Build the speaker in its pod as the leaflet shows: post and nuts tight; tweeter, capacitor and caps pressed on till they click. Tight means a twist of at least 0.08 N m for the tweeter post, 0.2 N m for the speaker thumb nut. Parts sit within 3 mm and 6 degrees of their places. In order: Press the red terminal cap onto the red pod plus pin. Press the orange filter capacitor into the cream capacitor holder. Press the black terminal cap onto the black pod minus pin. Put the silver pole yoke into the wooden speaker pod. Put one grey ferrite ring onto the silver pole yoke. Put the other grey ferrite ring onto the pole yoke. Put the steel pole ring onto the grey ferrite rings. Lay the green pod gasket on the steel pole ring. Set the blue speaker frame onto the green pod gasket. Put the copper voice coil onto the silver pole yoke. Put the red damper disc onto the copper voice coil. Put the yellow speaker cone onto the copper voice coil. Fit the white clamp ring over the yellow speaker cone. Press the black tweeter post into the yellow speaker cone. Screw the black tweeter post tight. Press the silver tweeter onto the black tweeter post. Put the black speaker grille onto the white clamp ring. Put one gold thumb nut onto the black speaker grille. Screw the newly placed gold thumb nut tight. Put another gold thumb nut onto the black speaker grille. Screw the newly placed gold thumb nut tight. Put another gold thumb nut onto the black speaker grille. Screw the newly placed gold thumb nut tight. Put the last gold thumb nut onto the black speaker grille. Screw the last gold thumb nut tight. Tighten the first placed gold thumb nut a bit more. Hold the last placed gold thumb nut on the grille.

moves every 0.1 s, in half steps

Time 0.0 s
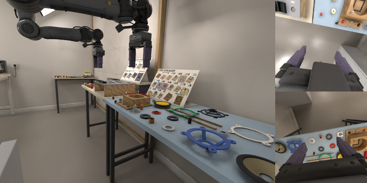C510 R500498386500600500443500582094e422451342 L428501477500600500557500418094e345452440

hold
B500500503
B500500510
B500500520
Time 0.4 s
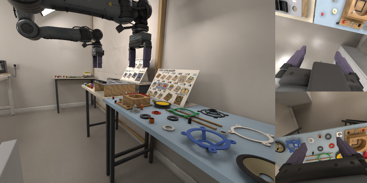C510 R500498389500600500441500581094e422451342 L426501478500600500559500419094e344452439

B500500530
B500500539
B500500547
B499500554
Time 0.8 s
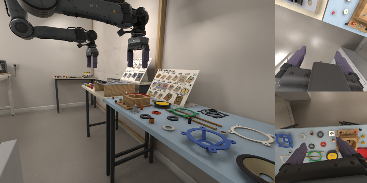C510 R497498407500600500431500573094e426451349 L412501485500600500569500427094e338452436

B499500561
B500500567
B500500572
B500501575
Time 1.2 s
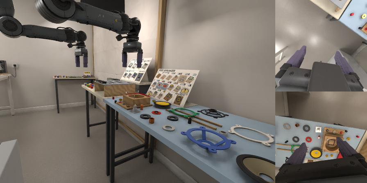C510 R488498434500600500417500556094e431451362 L388501493500600500583500444094e326452429

B500501577
B499500578
B499500577
B500500576
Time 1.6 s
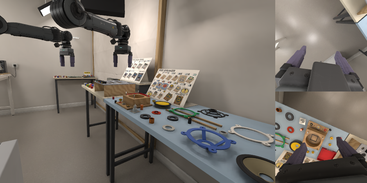C510 R471498462500600500406500535094e433451379 L360501495500600500594500465094e315452419

B500500573
B500500569
B499500564
B499500558
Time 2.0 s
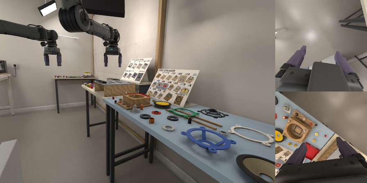C510 R453498481500600500401500517094e431451393 L338501492500600500599500483094e308452407

B500500550
B500500542
B500500533
B500500524
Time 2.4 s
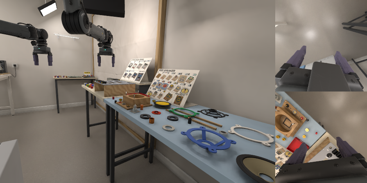C510 R439498492500600500400500503094e428451402 L323501487500600500600500497094e304452399

B500500515
hold
hold
B500500500
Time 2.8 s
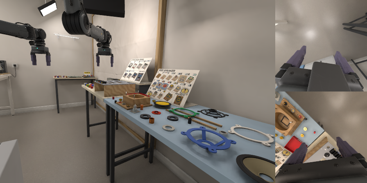C510 R436498493500600500400500500094e428451404 L320501486500600500600500499094e304452397

E491498
E467493
E434485
E402478
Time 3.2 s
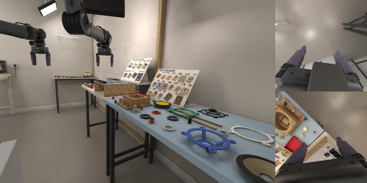C510 R436498493500600500400500500094e428451404 L320501486500600500600500500094e304452397

E379473
E369472
E375473
E395477
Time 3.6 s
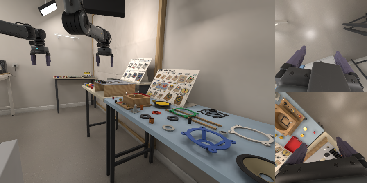C510 R436498493500600500400500500094e428451404 L320501486500600500600500500094e304452397

E428484
hold
hold
hold
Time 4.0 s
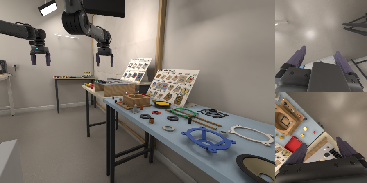C510 R436498494500600500400500500094e428451404 L320501486500600500600500500094e304452397

hold
hold
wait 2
R504502503502506498500
R509506506505512497500
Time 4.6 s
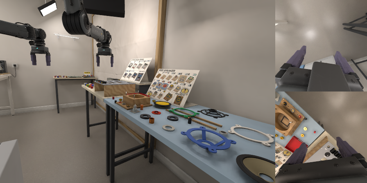C510 R436498494501600501400501503094e428451404 L320501486500600500600500500094e304452397

R519510509509520493500
R528514513516532490500
R534518516522538489500
R538520518524542492460
